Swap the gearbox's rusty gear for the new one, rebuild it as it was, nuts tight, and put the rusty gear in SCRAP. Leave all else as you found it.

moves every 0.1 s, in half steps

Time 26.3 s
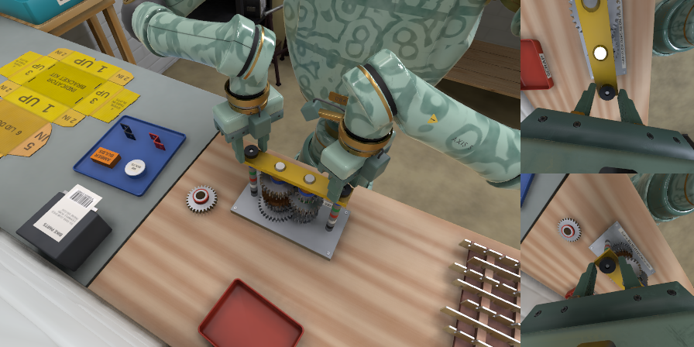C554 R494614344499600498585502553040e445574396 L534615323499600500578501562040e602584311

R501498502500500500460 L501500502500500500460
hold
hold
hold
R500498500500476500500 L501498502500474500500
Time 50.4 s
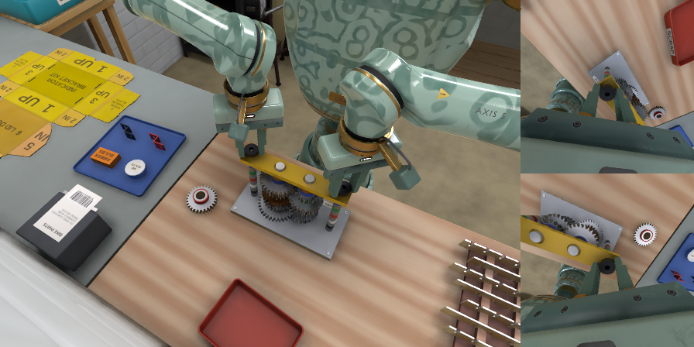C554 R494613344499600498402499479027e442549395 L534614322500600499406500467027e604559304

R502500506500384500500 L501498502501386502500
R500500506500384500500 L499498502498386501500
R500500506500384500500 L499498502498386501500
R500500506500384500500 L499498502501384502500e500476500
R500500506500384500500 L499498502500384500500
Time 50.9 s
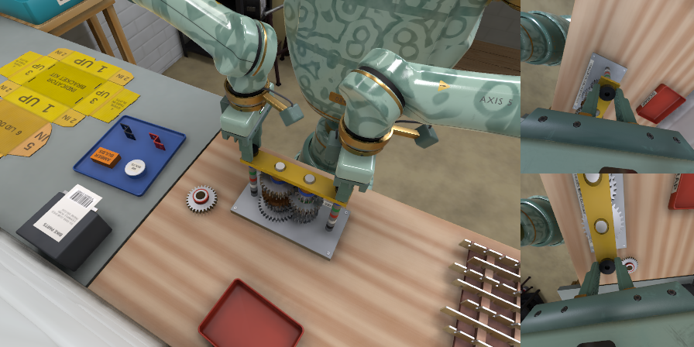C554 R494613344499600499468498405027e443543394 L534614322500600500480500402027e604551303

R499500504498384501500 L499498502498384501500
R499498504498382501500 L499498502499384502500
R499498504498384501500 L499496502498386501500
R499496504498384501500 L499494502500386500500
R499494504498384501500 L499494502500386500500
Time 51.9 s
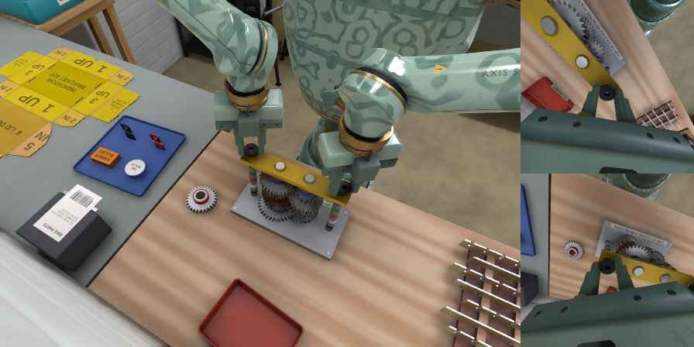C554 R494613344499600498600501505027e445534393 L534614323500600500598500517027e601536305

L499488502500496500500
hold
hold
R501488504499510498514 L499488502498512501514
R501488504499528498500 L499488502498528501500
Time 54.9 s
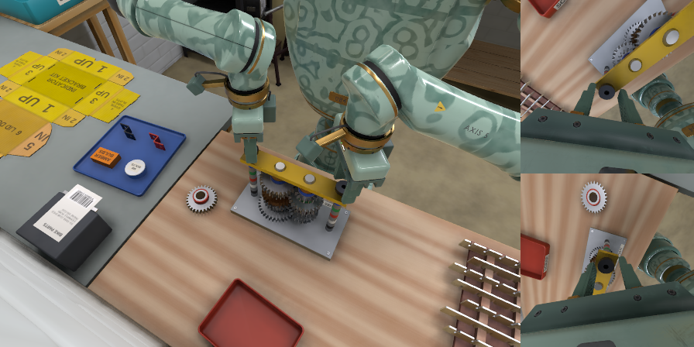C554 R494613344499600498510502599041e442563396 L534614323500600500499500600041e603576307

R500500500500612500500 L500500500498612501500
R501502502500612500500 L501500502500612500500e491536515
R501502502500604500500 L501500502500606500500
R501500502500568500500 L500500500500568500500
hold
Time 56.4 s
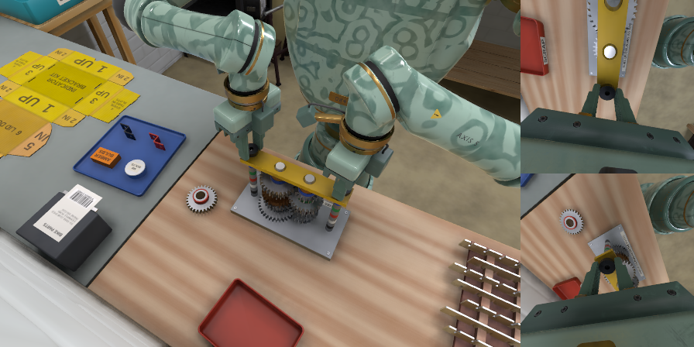C554 R493613344499600497564503576027e443568396 L534614323499600499555501584027e603580309

R503498503500384500500 L502500501500386500500
R503498503500384500500 L501500502500386500500
R501498504500384500500 L501500502500386500500e505468488
R501498504500384500500 L501500502500386500500
R501498504501384502500 L501500502500384500500
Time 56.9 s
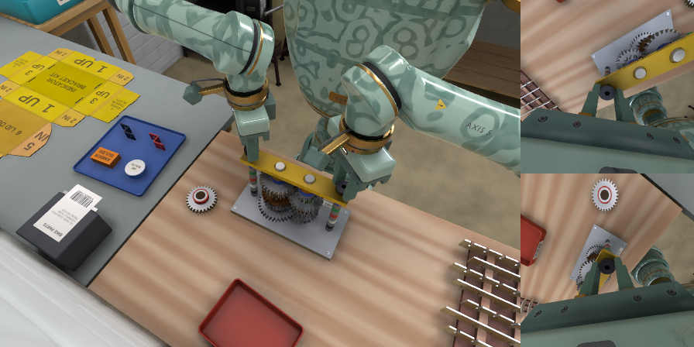C554 R493613344500600498468502595027e441559396 L534614323500600499457501590027e604571306

R502498506501384502500 L501500502501384502500
R502498506500384500500 L501498502501386502500e504470493
R502498506500382500500 L502498501500386500500
R501498504500382500500 L501498502500384500500
R501498504500384500500 L501498502500386500500e501470496
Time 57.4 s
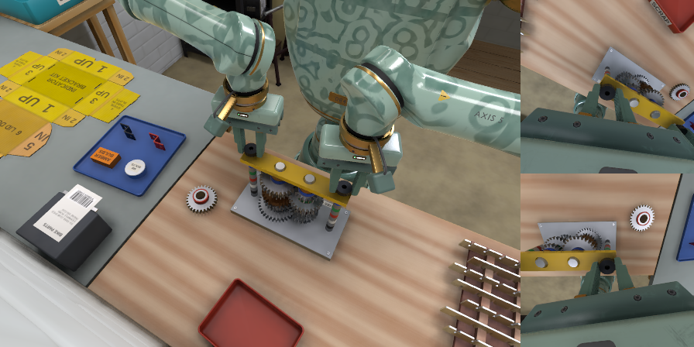C554 R494613344500600498402500519027e441551395 L534614323500600499400500508027e605562304

R501498504500386500500 L501498502500386500500
R501498504500386500500 L501498502500386500500
R501498504500384500500 L501498502500384500500
R501498504500382500500 L501498502501384502500e500476500
R501498504500384500500 L501498502501386502500
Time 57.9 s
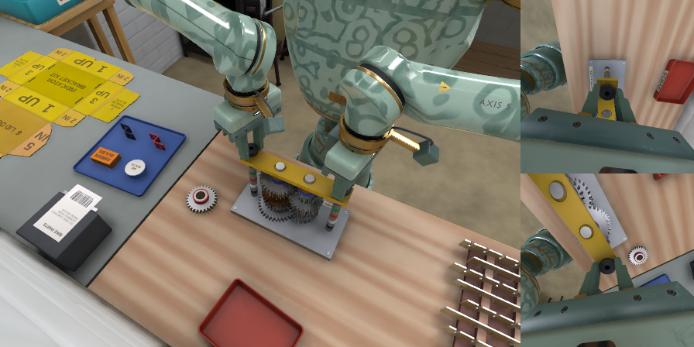C554 R494613344500600498433498426027e442545394 L534614323500600499442499418027e604554303

R501498504500384500500 L501498502500386500500
R501500504500384500500 L501498502500386500500
R501500504500384500500 L501498502500384500500
R501498504500384500500 L501498502500386500500
R499496504500384500500 L501496502500386500500
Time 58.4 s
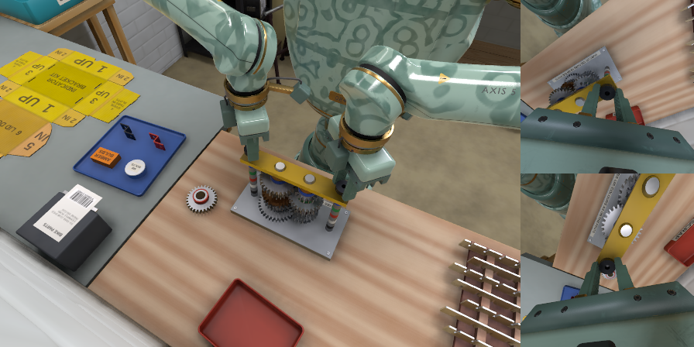C554 R494613344499600498530498405027e444539394 L534614323500600499540499409027e603546304

R501494504500384500500 L501494502501384502500
R501494504499386502500 L501494504501386502500
R501494504499386502500 L501494504501386502500
R501494502500386500500e504488501 L501492502500386500500e495470505
R501492502502392499500e501496502 L501492502500392500500e495472505
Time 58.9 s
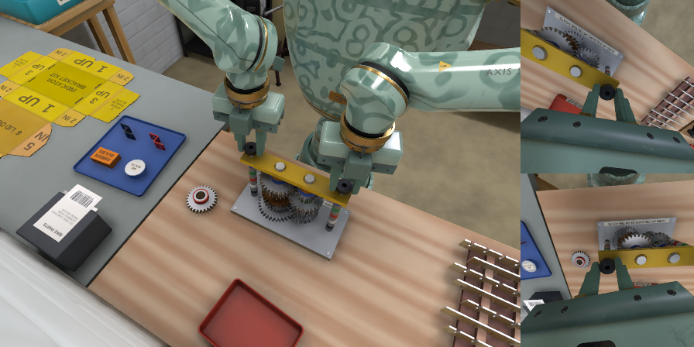C554 R494612344499600498597500477027e445534394 L534613323500600499599500488027e602537305

R501494502500430500500e506488498 L501496502500430500500e497480503
hold
hold
R501498502500500500500
R501500502500502500514 L501496502500500500500
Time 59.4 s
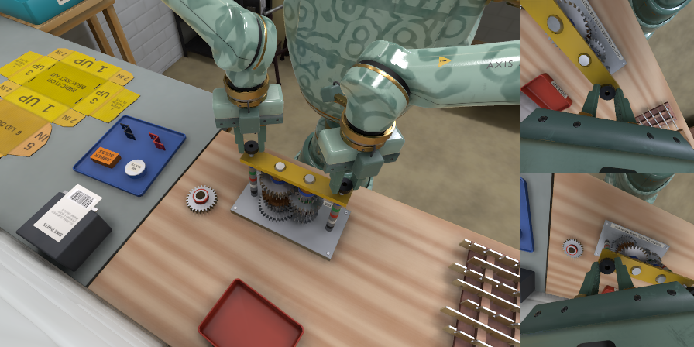C554 R494611344499600498600501508027e445532394 L534612323500600499598500519027e601534305

R500500500500512500500 L502486501
R500500500500526500500 L507474502500502500500
R500500500500556500500 L525470508500508500500
R501502502500586500500 L546472519500516500500
R502502499500602500500 L575482528500526500500
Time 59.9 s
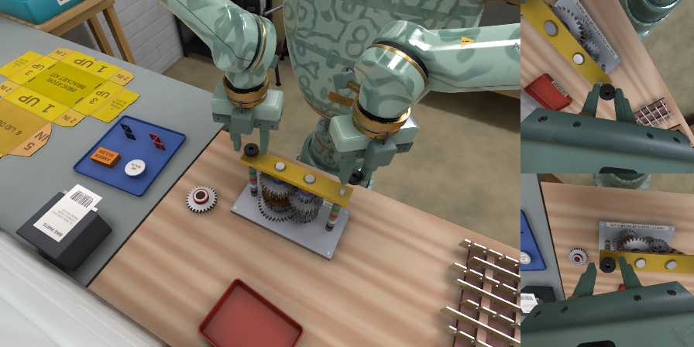C554 R493612344499600498595500470041e445534394 L539607325499600499599501513027e607531306

R502502499500604500500 L597494533500534500500
R502502499500602500500 L604504535501536498500
R501502502500602500500 L598512534501536498500
R500504500500604500500 L573532526499536498500
R500504500500598500500 L548556517499536498500
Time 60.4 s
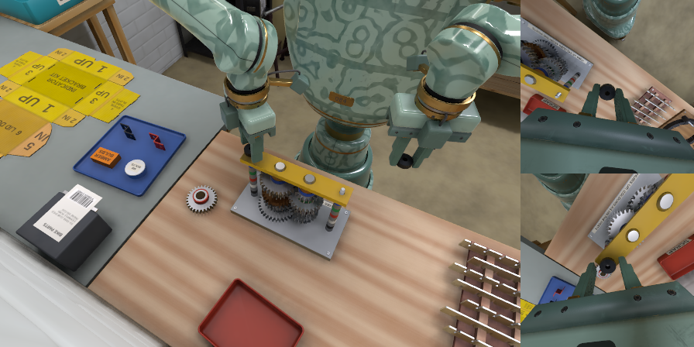C554 R494612344499600498533499406041e444538394 L563609333499600499598501482027e628534307

R500502500500564500500 L523584509501536498500
L507604502500536500500
L502612499500534500500
L500612500498528501500
R500498500500500500500 L500610500498516501500
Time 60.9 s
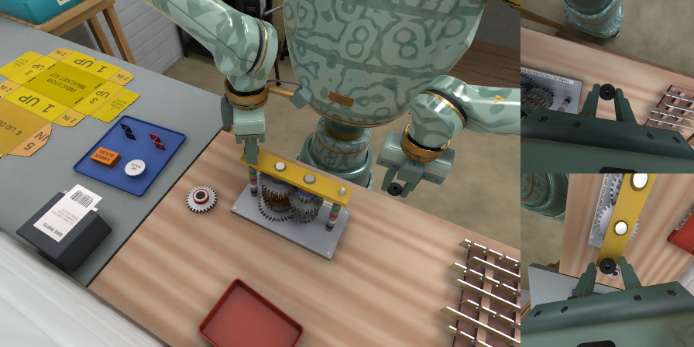C554 R494613344499600498505498400041e444540394 L565635333500600500589500454027e626553305

L500600500
L500578500
R501500502 L500554500501500502500
L500534500
L500522500
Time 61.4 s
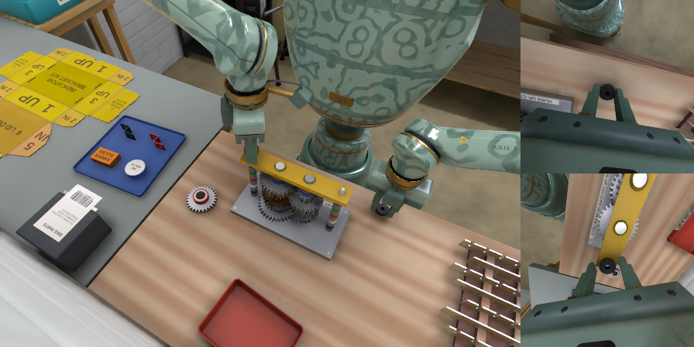C554 R494613344499600498505498400041e444540394 L565654333500600500587500451027e624566306

L500510500
hold
hold
R500500500500500500460
hold
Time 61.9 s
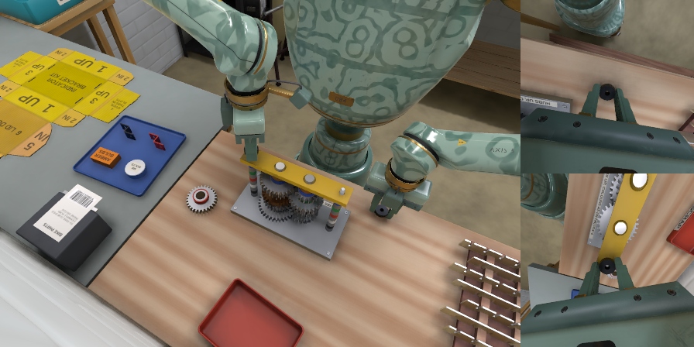C554 R494613344499600498505498400027e444540394 L565655333499600500587500451027e624567306

hold
hold
R501498502500476500500
R501498502500434500500
R501498502500400500500
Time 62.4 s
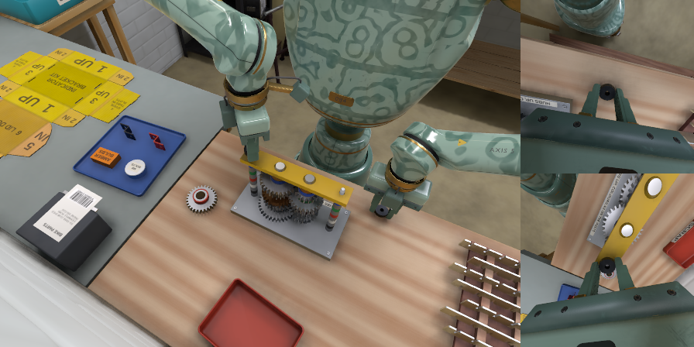C554 R493613344499600498532498405028e444539394 L565655333499600500587500451027e624567306

R502496501500384500500
R501494502500382500500
R501492502498384501500
R501492502498384501500
R501490502498384501500
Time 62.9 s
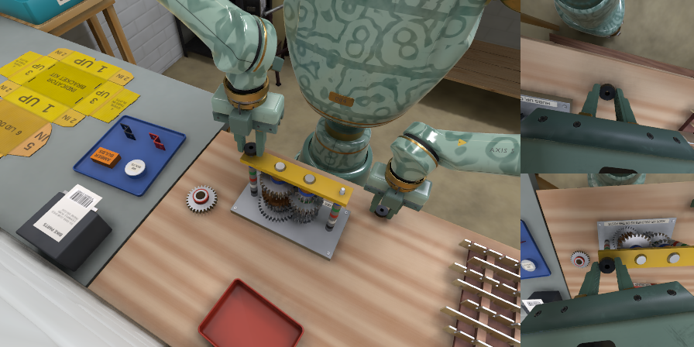C554 R493612344499600497598500478027e445534393 L565655333499600500587500451027e624567306

R501494502500412500500
R501496502501456502500
R501498502500488500500
hold
hold
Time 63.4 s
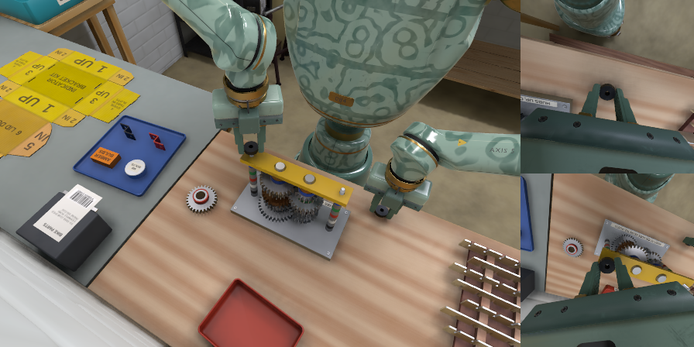C554 R493611344499600497600501508027e445532394 L565655333499600500587500451027e624567306

R501486504
R500474508
R494468526500506500500
R490472548500514500500
R483484579500524500500
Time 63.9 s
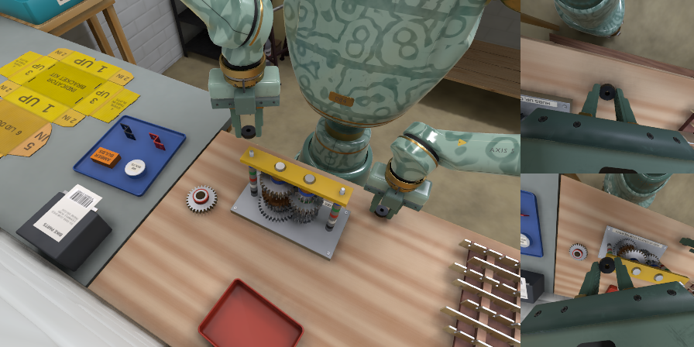C554 R492606351499600497600501501027e443529399 L565655333499600500587500451027e624567306

R480494598502528499500
R478504607502530499500
R479512601502532501500
R485534576502532501500
R490560548502530499500
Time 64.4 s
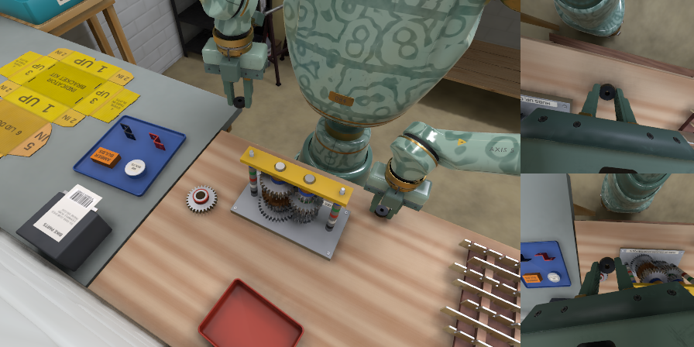C554 R487611374499600498597500474027e433531416 L565655333499600499587500451027e624567306

R495588522502530499500
R498604507500530500500
R500608500500528500500
R502608499500522500500
R500606500498514501500
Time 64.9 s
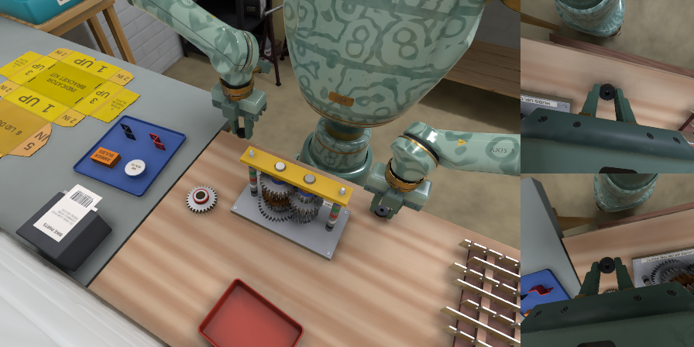C554 R486638376499600499588500452027e432548412 L565655333499600500587500451027e624567306

R500600500
R499576498
R499552498
R500532500
R500522500
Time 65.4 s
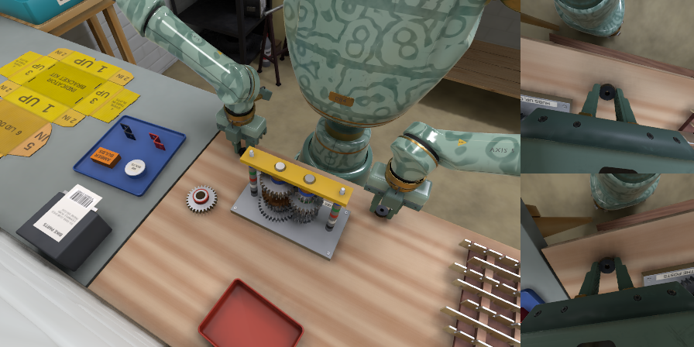C554 R486654375499600498587500451027e434560409 L565655333499600500587500451027e624567306

R500510500
hold
hold
R500506500500500500530 L500504500500500500529
hold
hold
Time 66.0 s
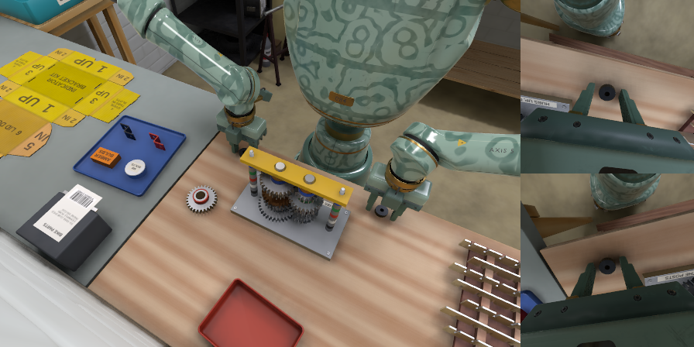C554 R486655375499600498587500451057e435561408 L565655333499600500587500451056e624567306

hold
L501498502
R500496500 L501496502
R500492500500502500500 L500490500
R500484500500506500500 L500480500
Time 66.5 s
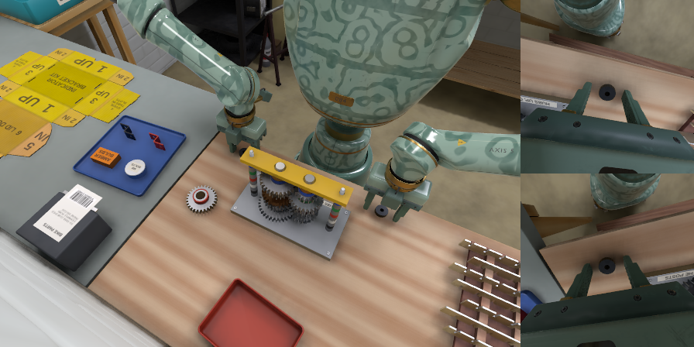C554 R486654375499600498587500451057e434561408 L565655333499600499587500451056e624566306

R500468500500514500500 L501460502
R501448502500524500500 L501434502
R501430502500532500500 L500414500
R501422502500536500500 L501400502
R501418502502538499500 L501394502
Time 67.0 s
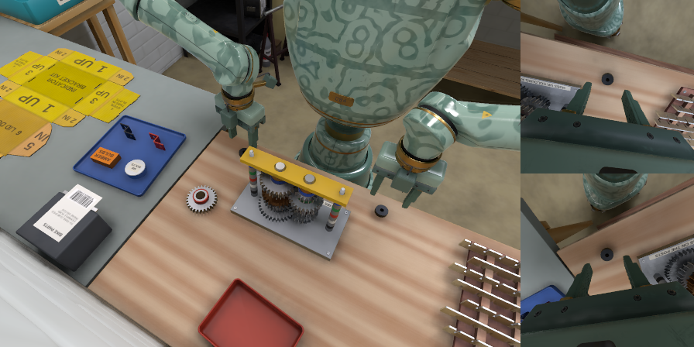C554 R486640376499600497574499433057e432554413 L565637333499600499587501451056e627555305

R502416501502538499500 L501392502
R502416501500538500500 L501392502
R501418502500538500500 L501392502
R501422498500540500500 L500398500
R504426493500540500500 L499406496
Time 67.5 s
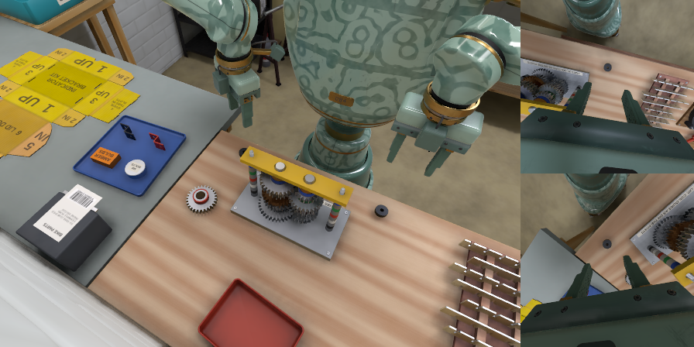C554 R486619376499600498546498411057e430544418 L566609334499600499587500451056e631537307

R513442480502538499500 L495428481
R522458465502538499500 L489454457
R532478450502538499500 L484480432
R540490438500538500500 L479492410
R542498431500538500500 L479506410
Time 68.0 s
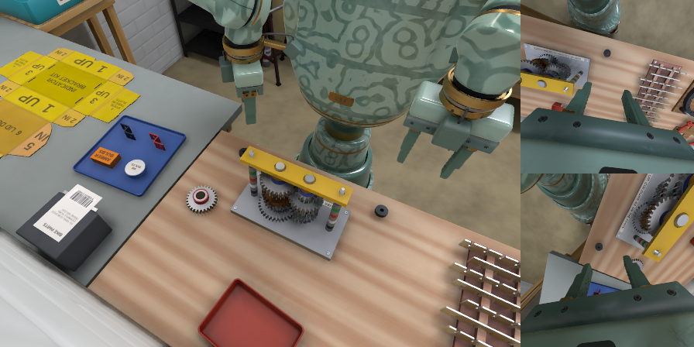C554 R493609366499600499513499401057e435541408 L562598321500600500587500451056e633532309

R543498429498538501500 L482518424
R543500429498538501500 L489528449
R543500429498538499500 L493530475
R544500431499538498500 L498524492
R544500431500538500500
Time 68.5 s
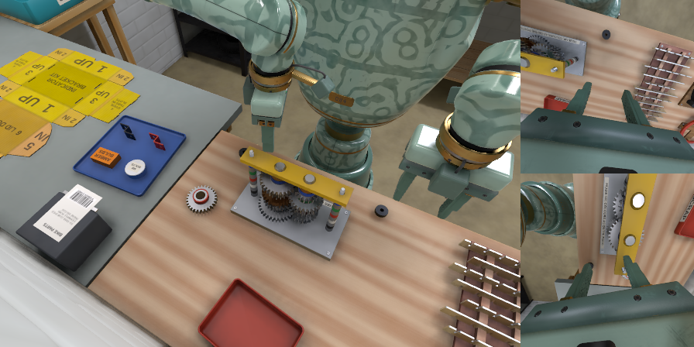C554 R505609348499600499478499403057e446544390 L560604309500600500587500451056e631536307

R543500433498538501500
R539504436498538501500
R530516449498528501500
R519534468498516501500
R509542485
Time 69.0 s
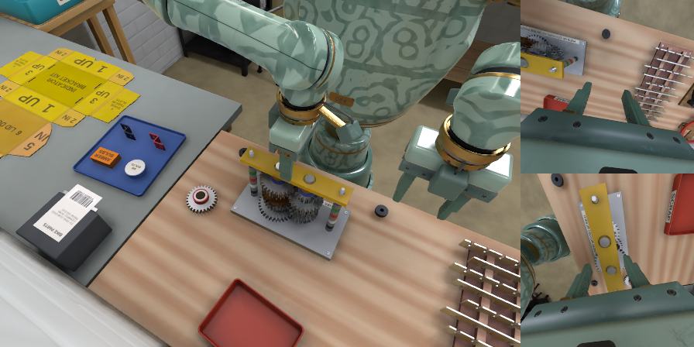C554 R514612333499600499452499412057e458548379 L560605309500600499587500451056e631537307

R502536493498502499500
R499522498
R500510500
R501502502
hold
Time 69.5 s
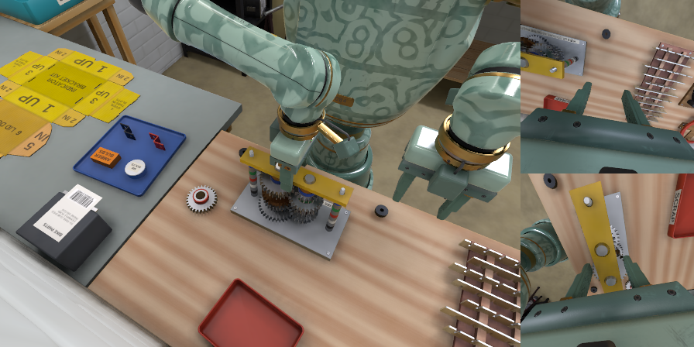C554 R514617332500600498451498413057e458551378 L560605309500600499587500451056e631537307

hold
R500498500500500500460 L501500502500500500494
R500498500500500500460
R500500500500500500460
R501500502500500500490
R501498502500500500490
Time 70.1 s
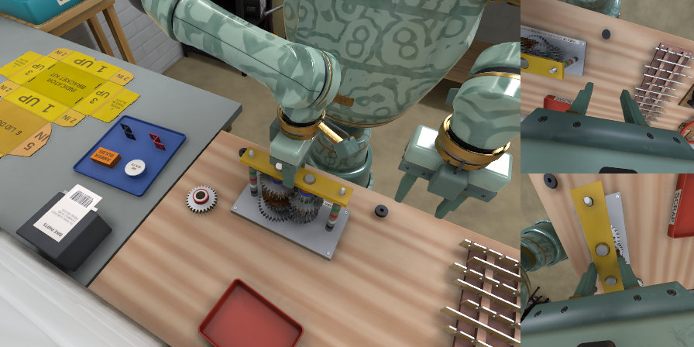C554 R514617333500600498451498413038e458551378 L560605309500600499587500451050e631537307

R500498500500500500490
R500490500
R501478502
R498462501 L495500503500498500500
R494448500 L486500508500496500500
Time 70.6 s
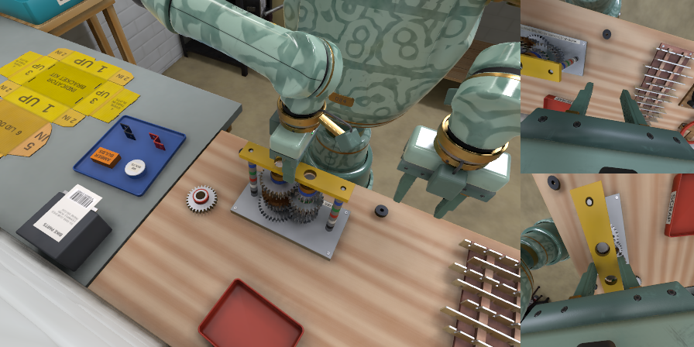C554 R514612333500600498451498413038e458549379 L559605309500600499588500452050e631537307

R478446493500494500500 L470502518500492500500
R454462483500486500500 L450504530500486500500
R429482475500480500500 L430508539500480500500
R413494469500474500500 L417508546500476500500
R402496466498472501500 L412508550500474500500
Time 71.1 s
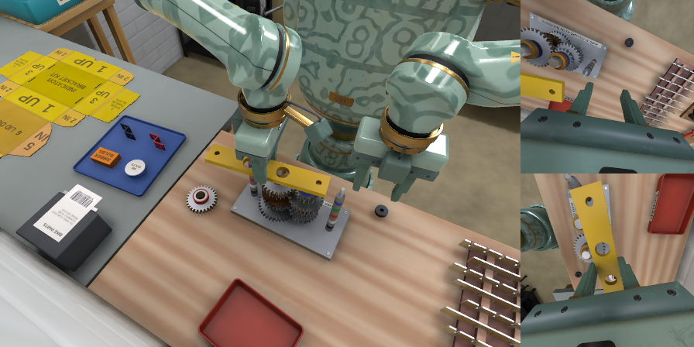C554 R498605327500600499466499406038e453542383 L543607318500600499594500467050e614534305

R400498466498472501500 L412508552501474502500
R400498464499472502500 L414510551501474502500
R402498464501472502500 L418510548501474502500
R404502465499472502500 L431522539501478502500
R411512467498470501500 L455540524499488502500
